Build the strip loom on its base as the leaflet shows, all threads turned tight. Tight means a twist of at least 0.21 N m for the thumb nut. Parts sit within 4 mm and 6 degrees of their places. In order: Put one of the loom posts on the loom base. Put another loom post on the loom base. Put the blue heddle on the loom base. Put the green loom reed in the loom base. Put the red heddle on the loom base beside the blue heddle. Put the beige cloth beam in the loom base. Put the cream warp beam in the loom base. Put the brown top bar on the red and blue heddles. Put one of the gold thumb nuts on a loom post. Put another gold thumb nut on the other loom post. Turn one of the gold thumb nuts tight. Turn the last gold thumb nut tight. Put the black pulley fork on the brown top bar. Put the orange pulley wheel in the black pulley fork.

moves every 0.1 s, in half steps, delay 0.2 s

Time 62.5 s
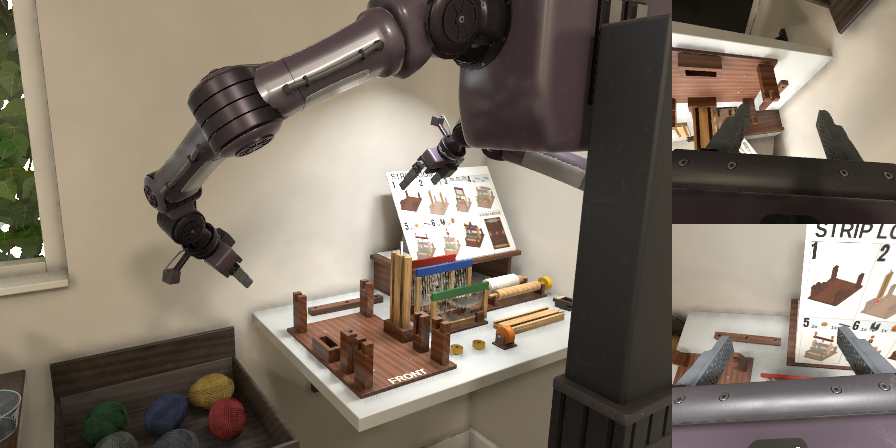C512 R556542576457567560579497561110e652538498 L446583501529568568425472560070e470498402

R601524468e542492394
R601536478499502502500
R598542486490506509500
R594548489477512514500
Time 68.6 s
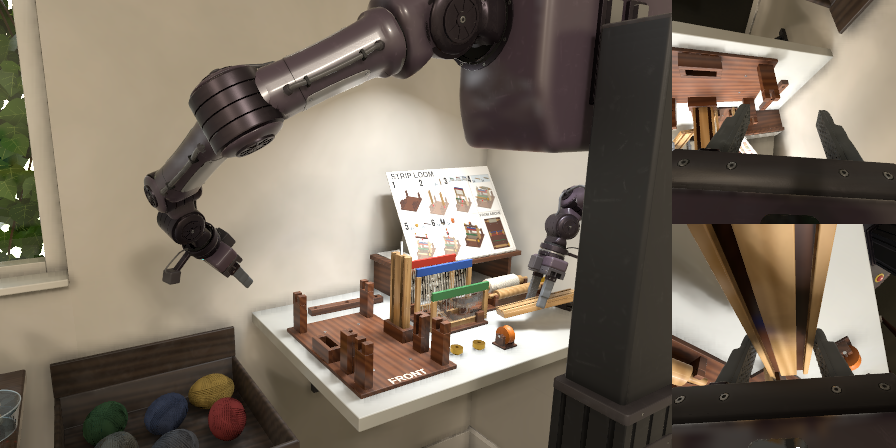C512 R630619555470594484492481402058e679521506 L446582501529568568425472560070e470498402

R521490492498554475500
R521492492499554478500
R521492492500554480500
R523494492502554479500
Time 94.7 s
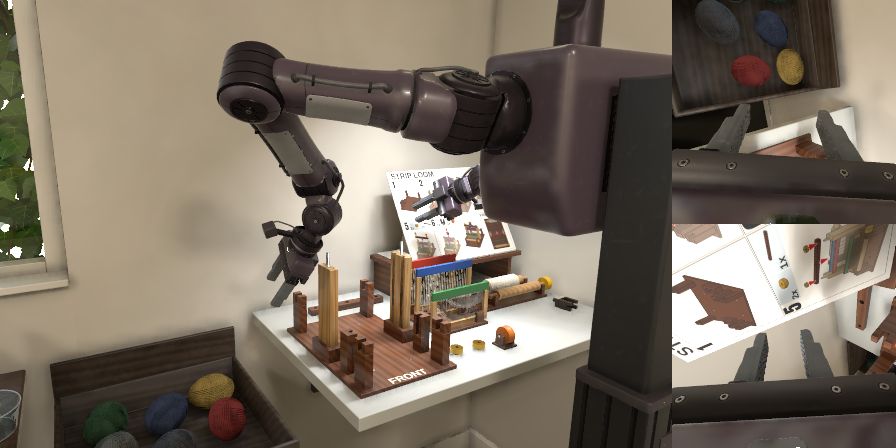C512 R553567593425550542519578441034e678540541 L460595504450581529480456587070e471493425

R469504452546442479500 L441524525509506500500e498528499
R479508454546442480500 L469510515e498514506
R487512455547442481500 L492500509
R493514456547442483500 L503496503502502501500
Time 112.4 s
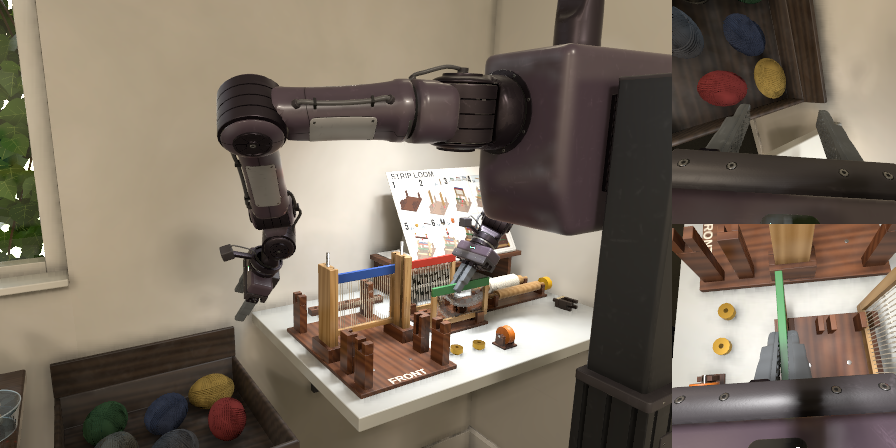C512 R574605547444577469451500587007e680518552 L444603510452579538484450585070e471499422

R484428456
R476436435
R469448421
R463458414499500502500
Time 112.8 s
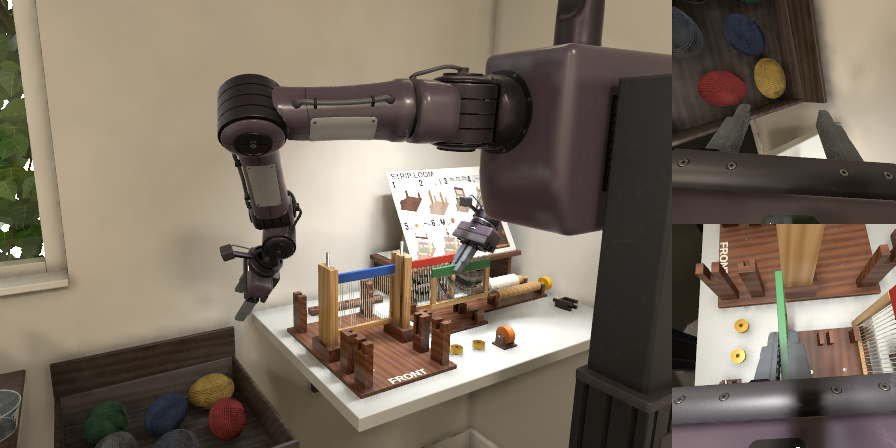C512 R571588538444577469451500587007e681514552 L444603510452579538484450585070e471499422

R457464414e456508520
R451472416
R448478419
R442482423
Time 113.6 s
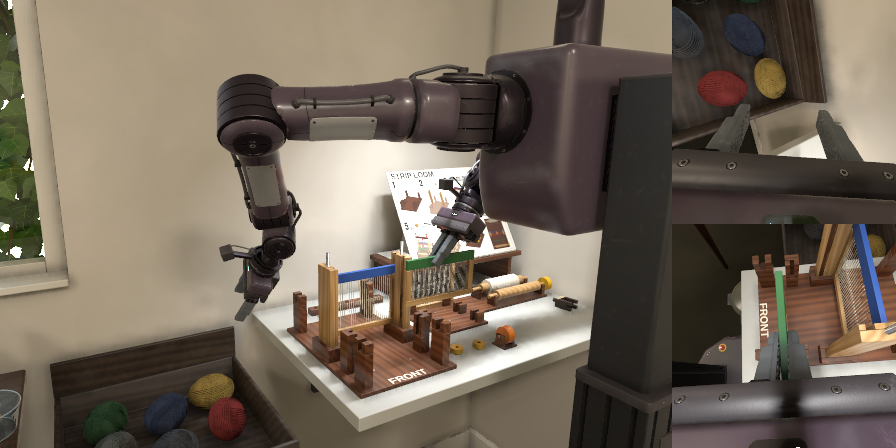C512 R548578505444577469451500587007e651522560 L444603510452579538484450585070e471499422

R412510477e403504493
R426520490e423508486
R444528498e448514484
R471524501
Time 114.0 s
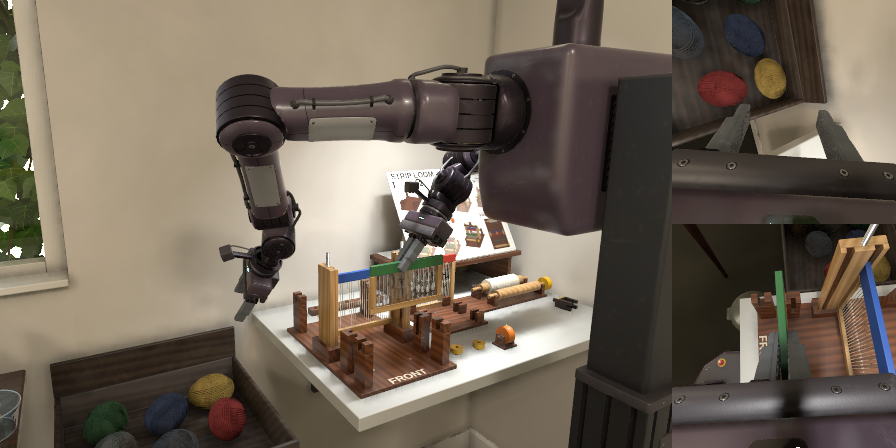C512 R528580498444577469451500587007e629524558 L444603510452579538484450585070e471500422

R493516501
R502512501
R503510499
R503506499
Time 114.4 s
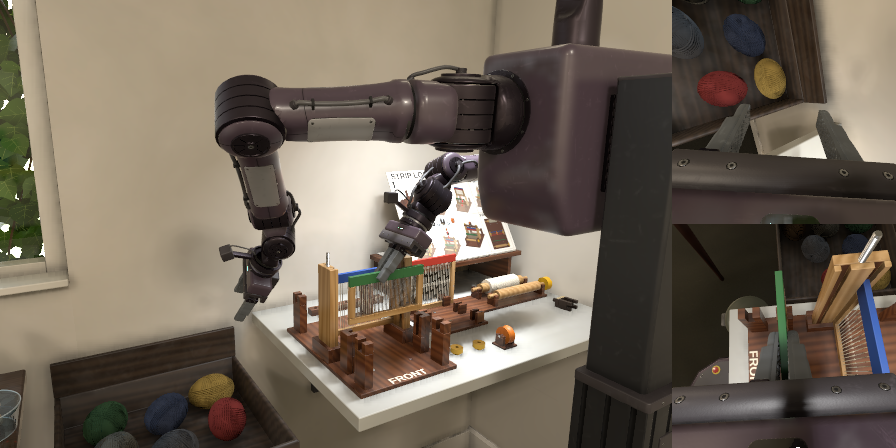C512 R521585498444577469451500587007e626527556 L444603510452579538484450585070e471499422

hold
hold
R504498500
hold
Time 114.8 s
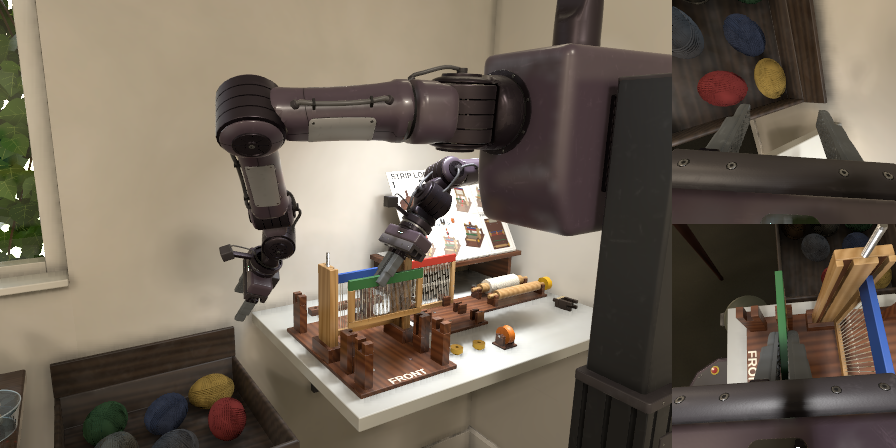C512 R521586498444577469451500587007e626527556 L444603510452579538484450585070e471499422

hold
R505504498
R507508499499500497500
R504508500
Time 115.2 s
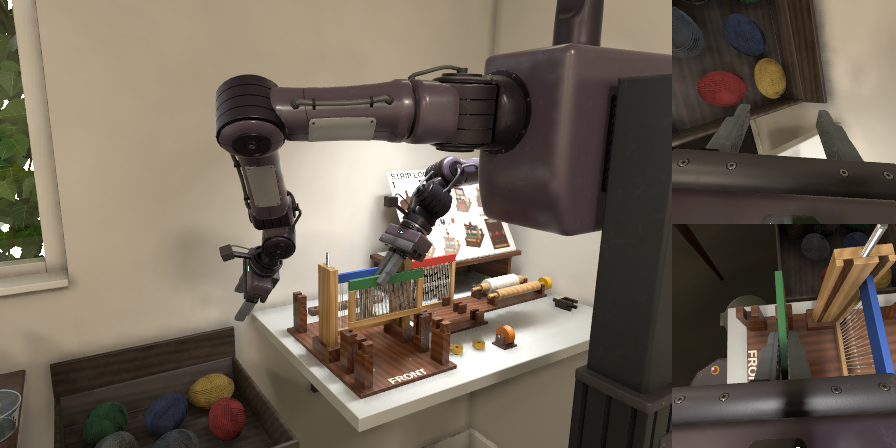C512 R522587498444577469451500587007e626527556 L444603510452579538484450585070e471499422

R503506499
R503506499
R504506500
R504504500
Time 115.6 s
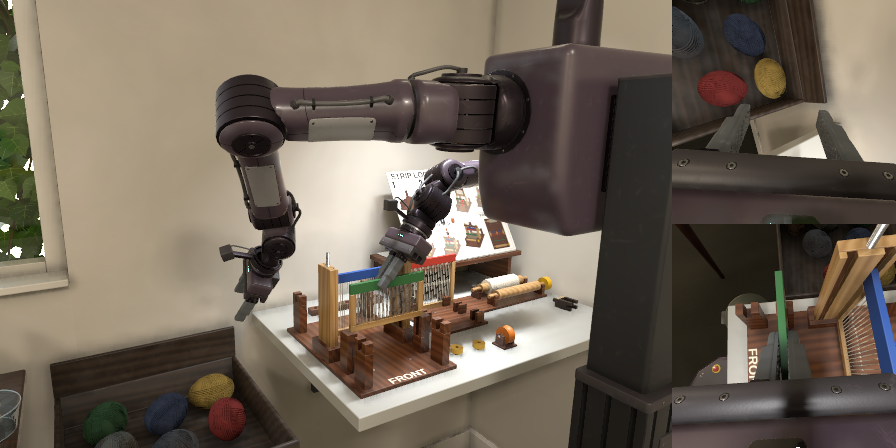C512 R522589498445577468451501587007e626528556 L444603510452579538484450585070e471499422

hold
hold
R503518499
R503538499
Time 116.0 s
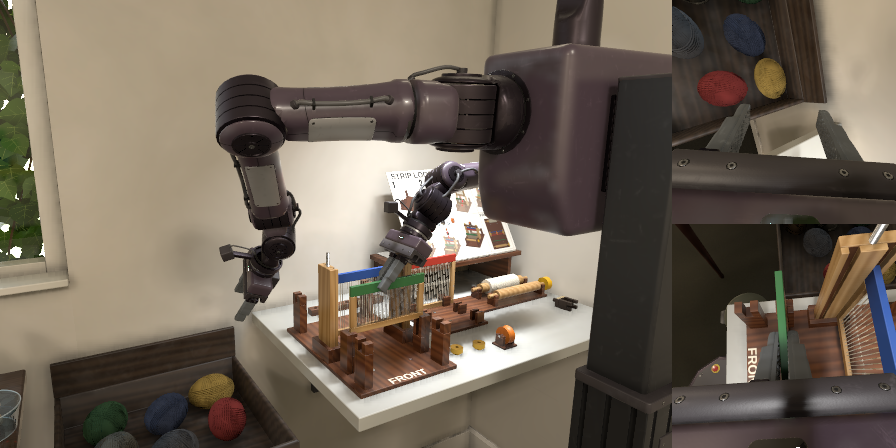C512 R522590498445577468451501587007e627528556 L444603510452579538484450585070e471499422

R503544499
R502540501
R503528499
R504514500
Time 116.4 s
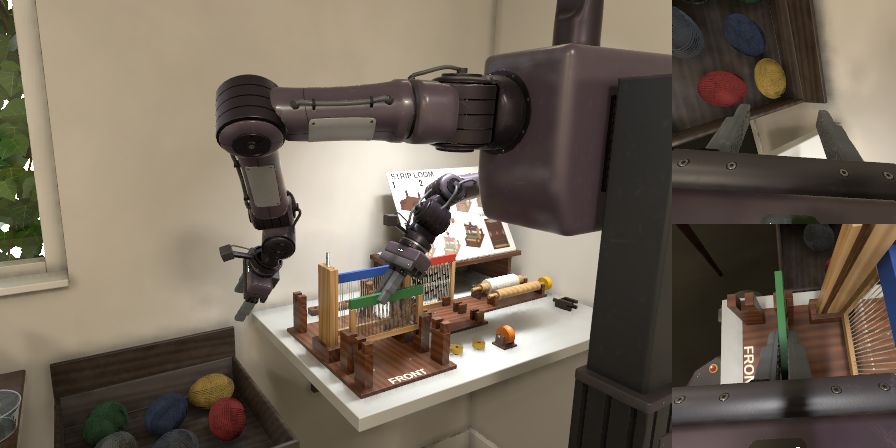C512 R522598498445577468451501587007e627532554 L444603510452579538484450585070e471499422

R504504500
hold
hold
R503502499500498500527
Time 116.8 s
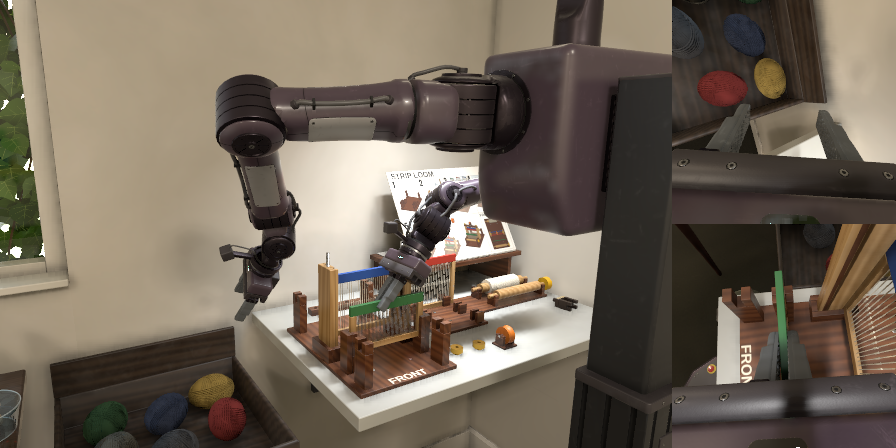C512 R522600498444577468451501587007e627533554 L444603510452579538484450585070e471499422

hold
hold
hold
hold
hold
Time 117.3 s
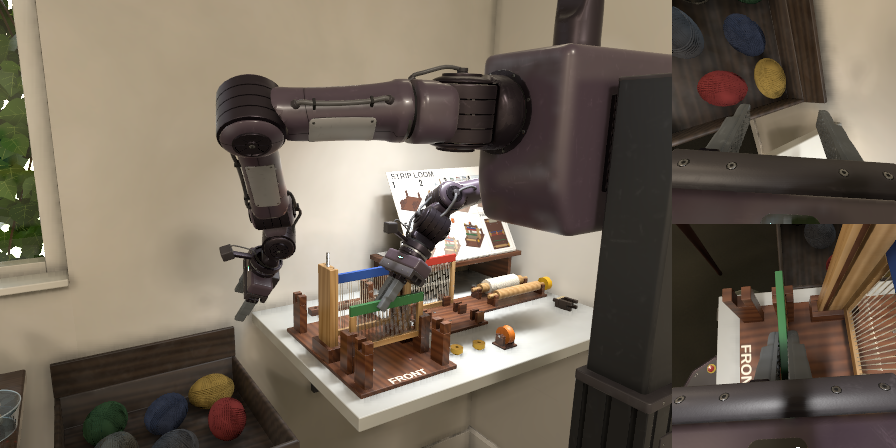C512 R522600498445577468451501587014e627533553 L444603510452579538484450585070e471499422

hold
hold
R507484503
R515462506
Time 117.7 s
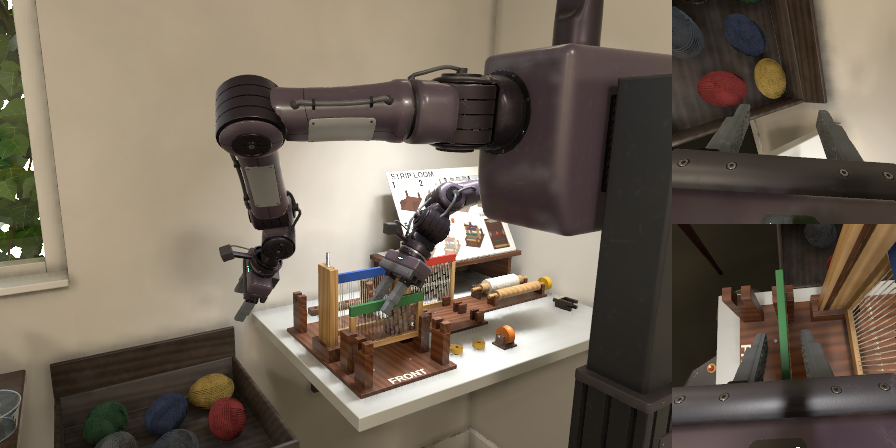C512 R522601498445577468450501587034e627533553 L444603510452579538484450585070e471499422

R520440509
R525426513
R534420517503500499500
R548418525
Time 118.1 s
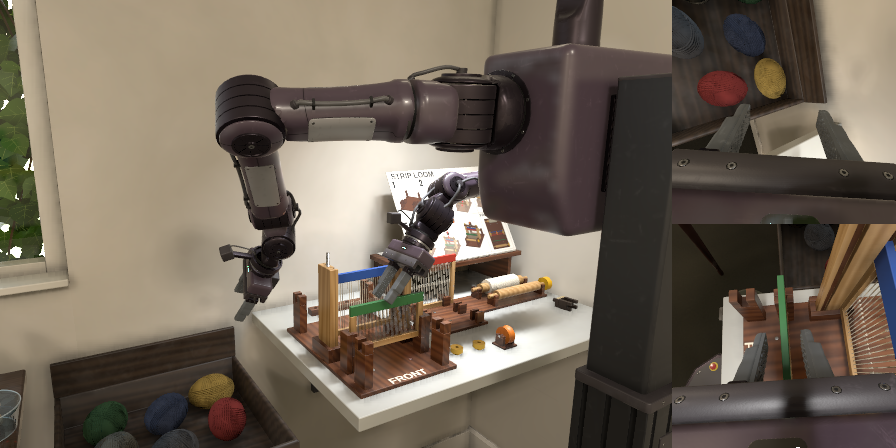C512 R525591500445577468450501587034e631527557 L444603510452579538484450585070e471499422

R562424538502500496500
R571438553
R572454566502500496500
R570470576502500496500
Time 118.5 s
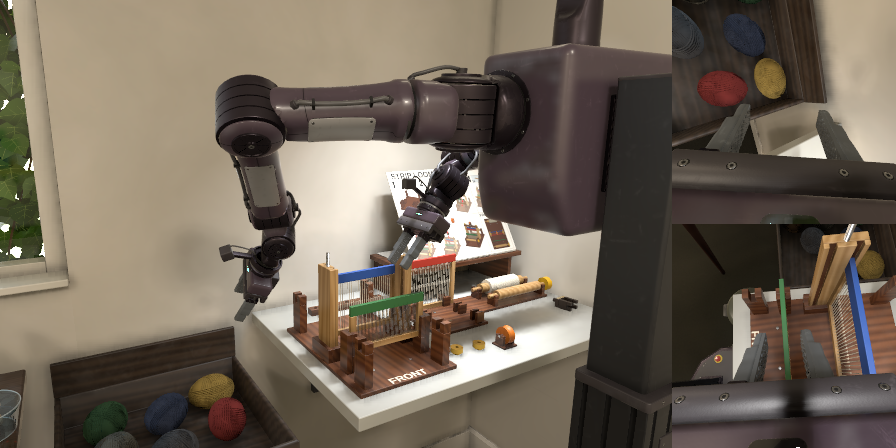C512 R538573509446578469451500587034e643517562 L444603510452579538484450585070e471499422

R562480583502500496500
R552488590502500496500
R546498596502500496500
R540504600503500497500
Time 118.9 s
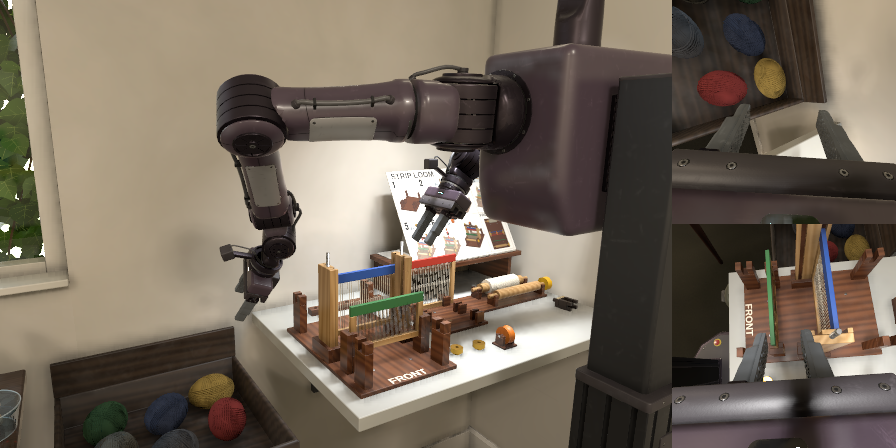C512 R552568528448580471451500587034e661511561 L444603510452579538484450585070e471499422

R537508601503500497500
R532512601502500496500
R525518603502500496500
R522524601503500497500
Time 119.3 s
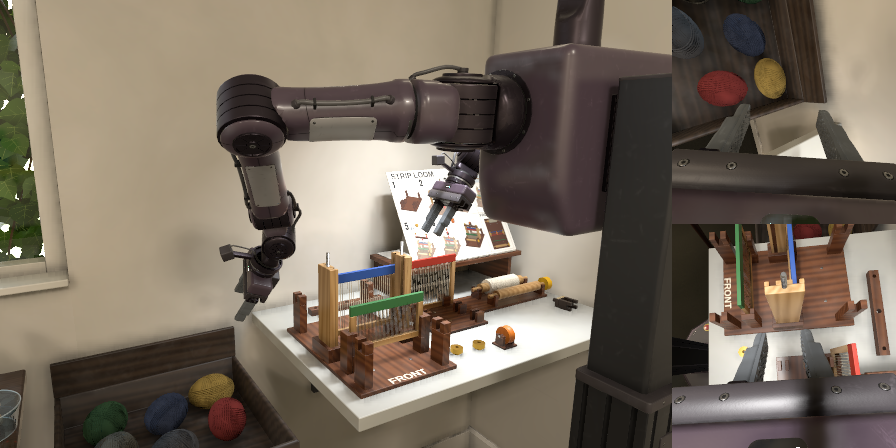C512 R559569550450582472451500587034e668508559 L444603510452579538484450585070e471499422

R518534595503500497500
R515546591
R508552571503500497500
R505552539
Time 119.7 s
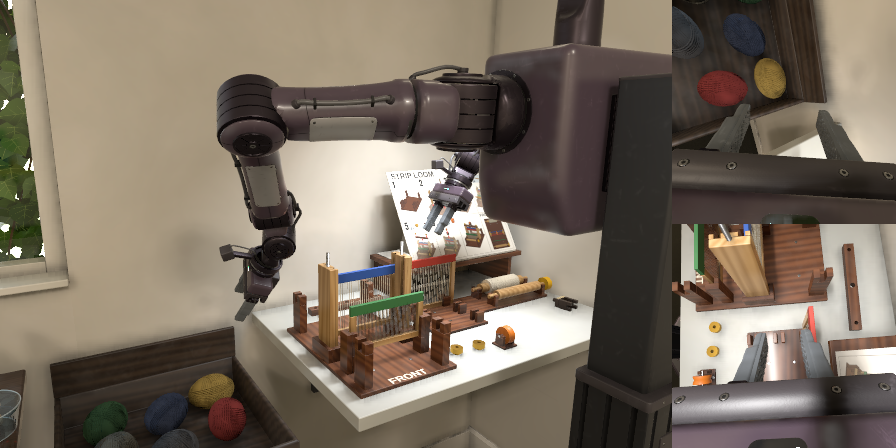C512 R563576570452583473451500587034e664508561 L444603510452579538484450585070e471499422

R500542515
R497528501
R499514497500502500500
R502506496
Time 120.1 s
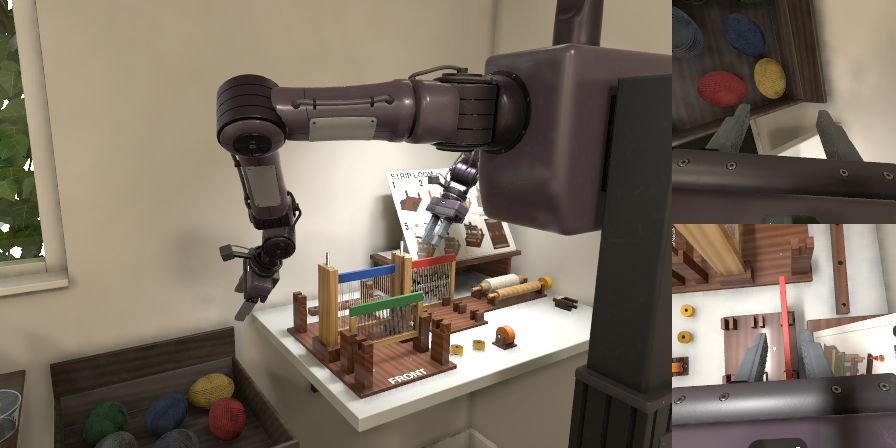C512 R563587578453584473450499587034e660511561 L444603510452579538484450585070e471499422

hold
hold
hold
R493516495
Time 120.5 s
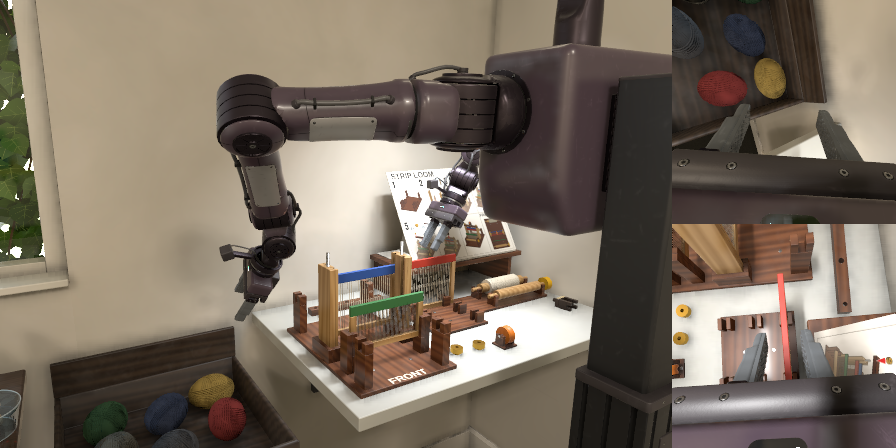C512 R562588578453584474451500587034e660511561 L444603510452579538484450585070e471499422

R487534490
R487542490
R490538493
R494532493
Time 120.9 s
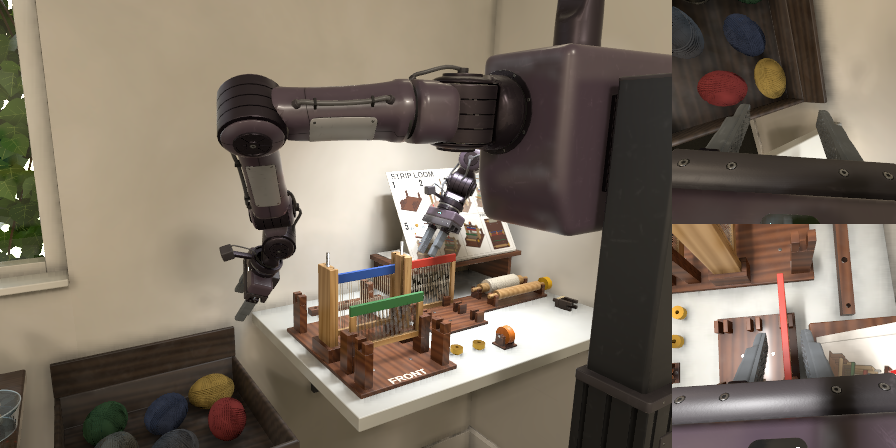C512 R560594577453584474451500587034e657514561 L444603510452579538484450585070e471499422

R497522497
R499510497
R501502498
hold
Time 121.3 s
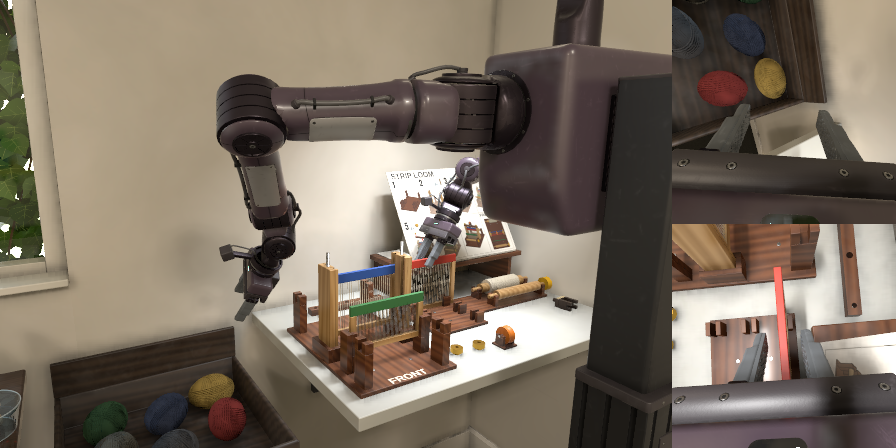C512 R558599576453584474451500587034e655517561 L444603510452579538484450585070e471499422

hold
R503498499500500500466
hold
hold
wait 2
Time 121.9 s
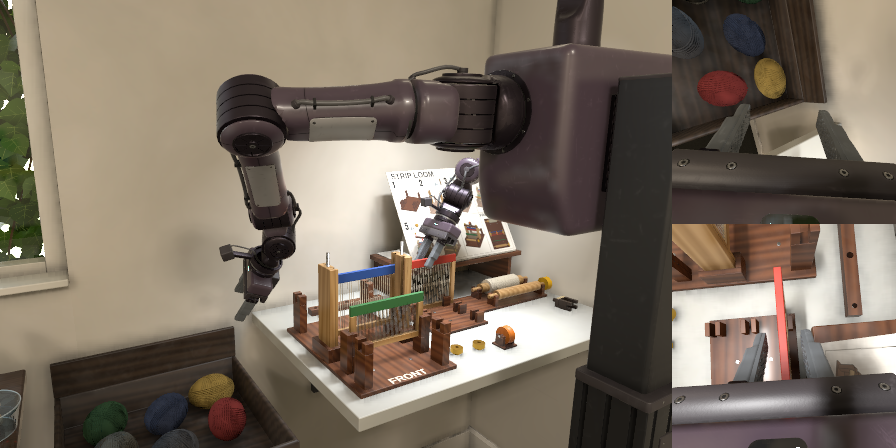C512 R558600576453584474451500587023e655517561 L444603510452579538484450585070e471499422

hold
R503494499
R503474499
R503452499
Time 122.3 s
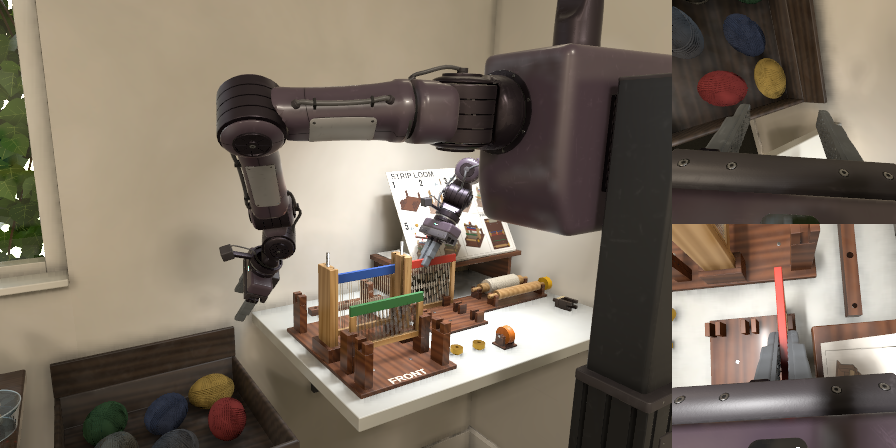C512 R558599576453584474451500587007e655517561 L444603510452579538484450585070e471499422

R502440496
R502432494
R502416490e506462507
R498400484
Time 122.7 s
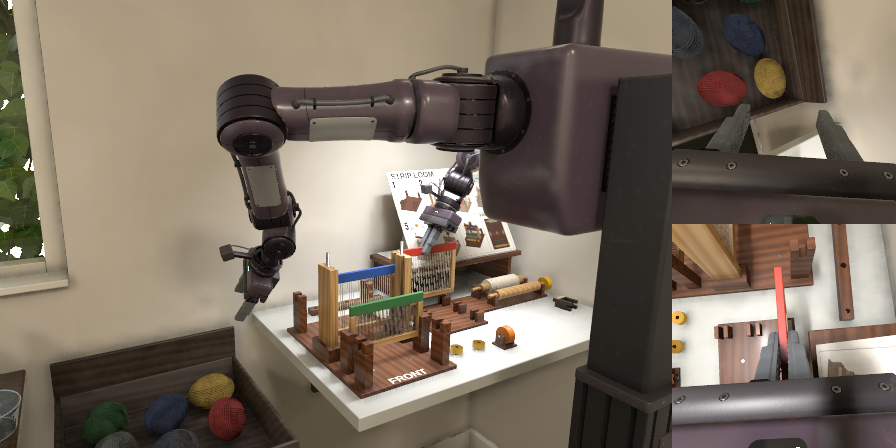C512 R558587576453584474451500587007e658512562 L444603510452579538484450585070e471499422

R494394473
R493398462
R488402451
R486408442
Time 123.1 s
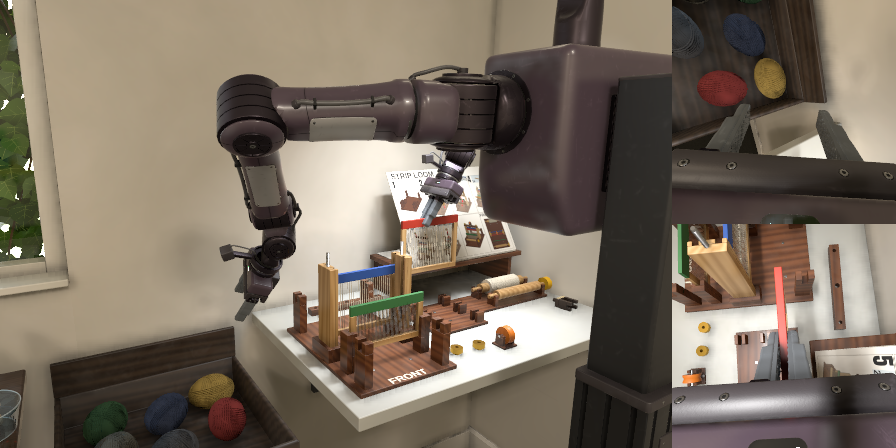C512 R557562569453584474451500587007e660503562 L444603510452579538484450585070e471499422

R482416431
R480422426
R475428422e474464504
R469436417e468454504
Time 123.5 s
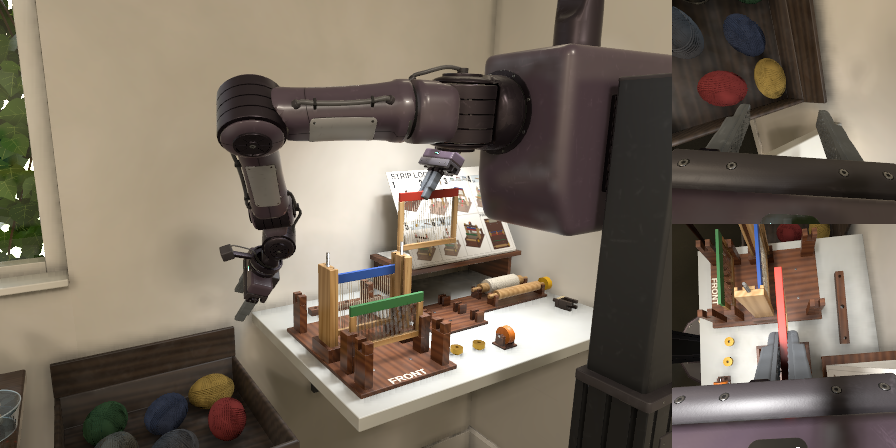C512 R552544554453584474451500587007e658497563 L444603510452579538484450585070e471499422

R466444413e457464503
R461450413e446474503
R452456414
R443466416
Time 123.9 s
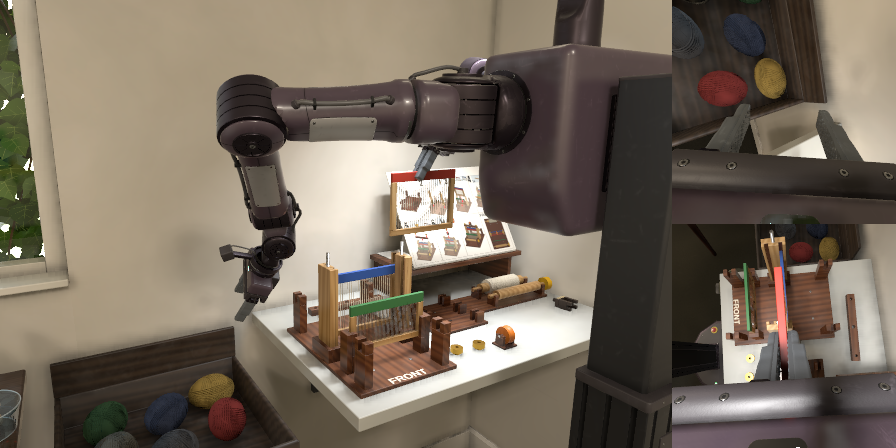C512 R543532535453584474451500587007e649489563 L444603510452579538484450585070e471500422

R434478421
R425492431
R417512445
R417534460
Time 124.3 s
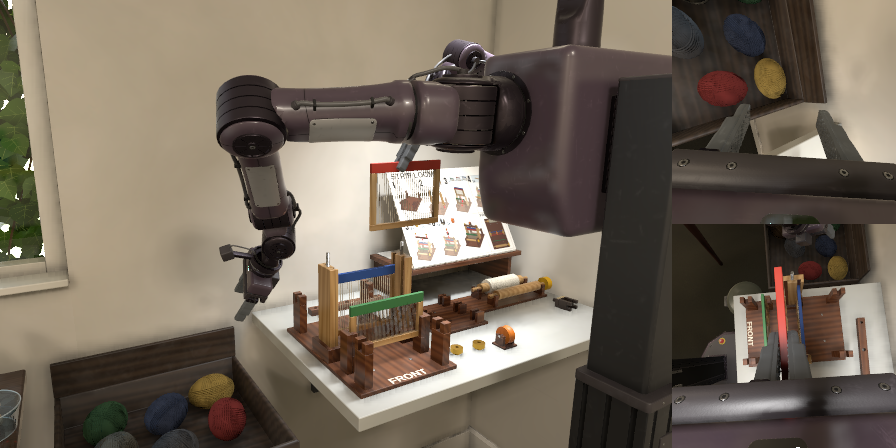C512 R529528520453584474451500587007e630485562 L444603510452579538484450585070e471500422

R437556475
R462566488
R486552498499500502500
R499530502
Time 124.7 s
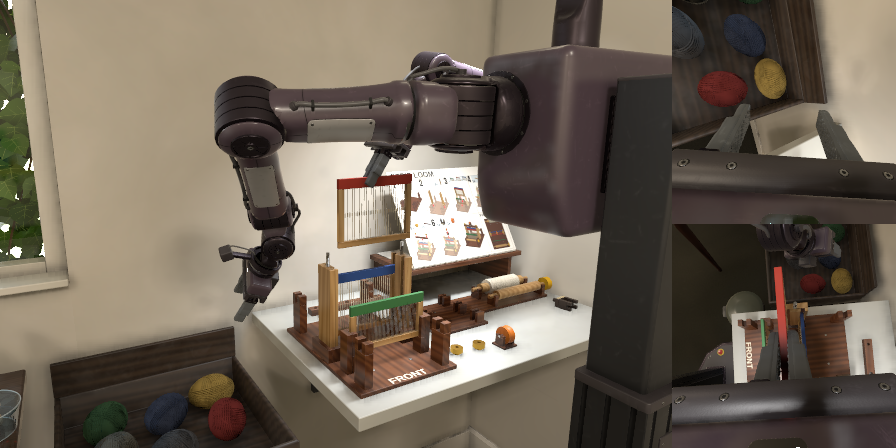C512 R513541513453584473451500587007e616488558 L444603510452579538484450585070e471500422

R504516502
R503512499
R503508499
R503502499
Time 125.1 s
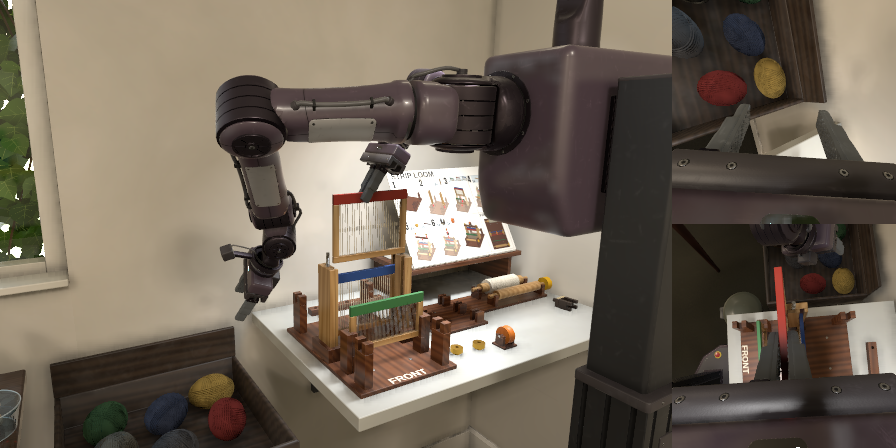C512 R513545513453584473451500587007e615491558 L444603510452579538484450585070e471500422

hold
hold
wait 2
R504502500
R506506502
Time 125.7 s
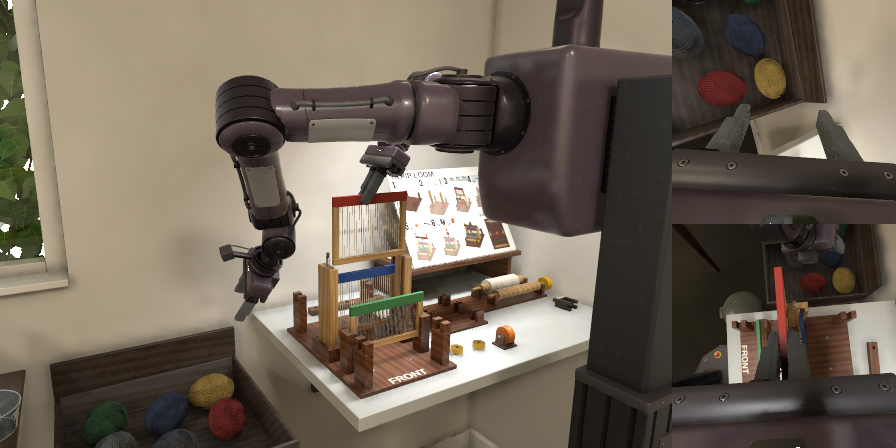C512 R513545513453584473451500587007e615492558 L444603510452579538484450585070e471500422

R506508502
R504508500
R504506500
R503506499
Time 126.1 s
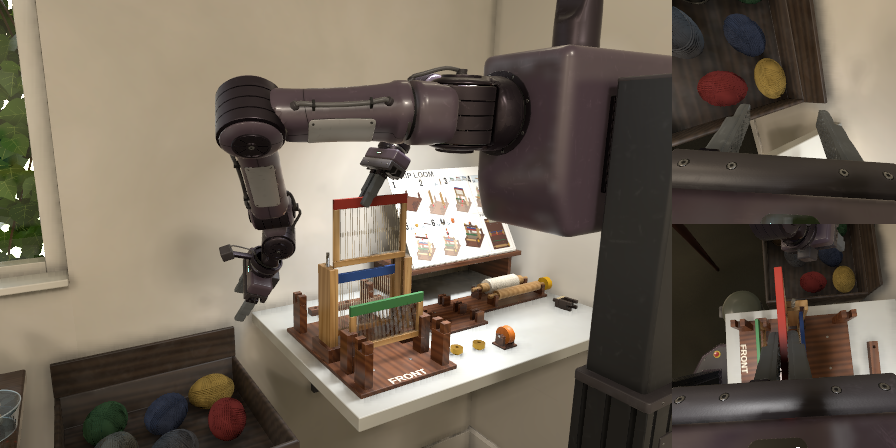C512 R513547514453584473451500587007e616493559 L444603510452579538484450585070e471500422

hold
hold
hold
R505520498
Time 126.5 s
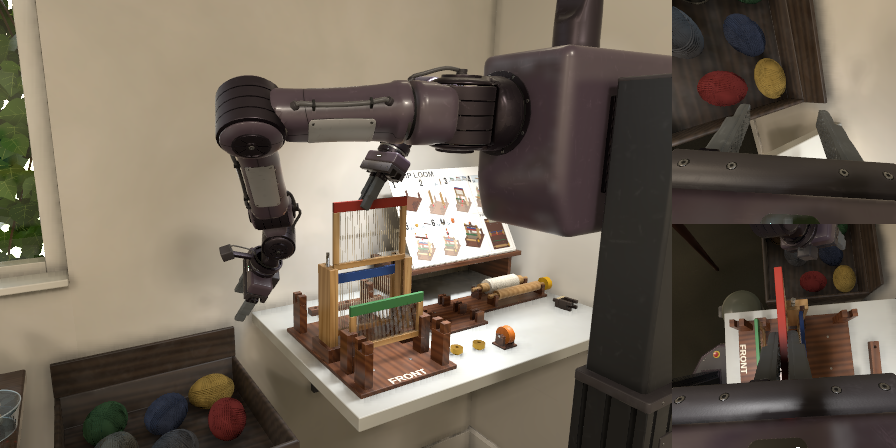C512 R513548514453584473451500587007e616493559 L444603510452579538484450585070e471500422

R505542498
R504552500
R502552501
R504554502
